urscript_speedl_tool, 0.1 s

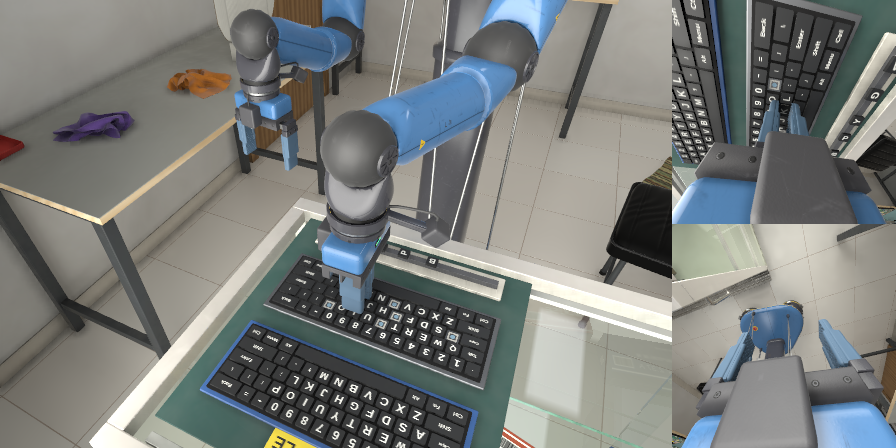R -138 468 748, -1 100 -1, -83 0 56, 94. L 18 461 387, 0 100 0, 43 0 90, 16. Base. Camera 1485, -1 66 75, 100 2 0

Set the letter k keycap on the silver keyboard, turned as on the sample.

speedl(in_tool([0.000, 0.000, 0.000, 0.00, 0.00, 0.00]), a=5) # right
rq_move(0) # right
speedl(in_tool([0.000, 0.000, 0.000, 0.00, 0.00, 0.00]), a=5) # left
rq_move(198) # left
set_base([0.000, 0.000, 0.00])
